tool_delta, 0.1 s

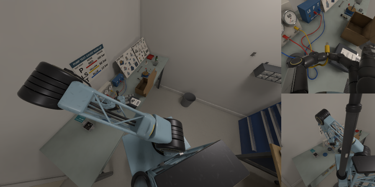R -188 834 565, 10 69 72, 99 -12 -2, 2, tips 0 -16 157, 30 114 166, 0 9 160, -30 114 165. Base. Camera 987, 0 80 60, 100 0 0

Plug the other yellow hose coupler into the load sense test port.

R529497523512502488498t500502499i500505496m500495498r500500500 B500500500
